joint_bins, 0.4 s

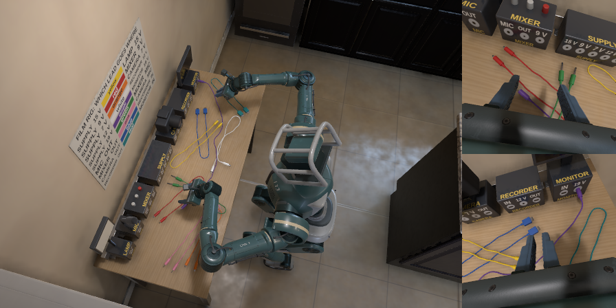R joints 88 86 -79 110 -107 62 30, 508 -433 936, 66 -2 -75, -3 -100 0, 12. L joints 108 38 -110 120 -127 72 92, 518 126 893, 69 1 -73, 1 -100 0, 65. Torso joints 270. Base. Camera 188 635 2429, 10 -44 -89, -97 -25 2

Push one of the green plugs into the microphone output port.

141 123 145 173 133 172 167 28 110 82 127 92 115 130 146 151 128 128 128 128
